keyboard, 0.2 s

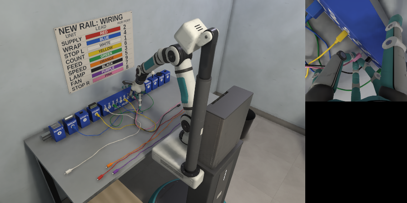R -122 906 1368, -25 94 22, 76 5 64, 10, tips 0 -14 148, 106 -34 135, 6 11 147, -8 10 147, -105 -34 135. Base. Camera 969, 0 57 82, 100 -1 0

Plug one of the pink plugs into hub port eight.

> d1 s1 x10
